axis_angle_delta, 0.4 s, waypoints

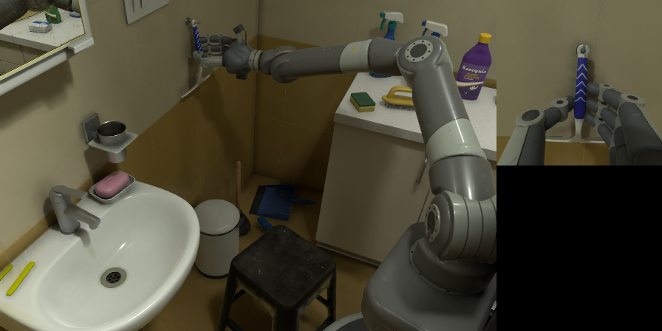R 933 -217 891, 97 24 -7, 24 -97 0, 15, tips 0 -18 175, 30 19 177, 0 20 177, -30 19 177. Camera 19 691 1455, 49 -62 -61, -77 -63 2

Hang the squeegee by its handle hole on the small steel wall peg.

position: 0.0 0.0 0.0; gripper: 1.9; thumb: 0.0 -0.2 0.0; index: 0.0 0.3 0.0; middle: 0.0 0.3 0.0; ring: 0.0 0.3 0.0
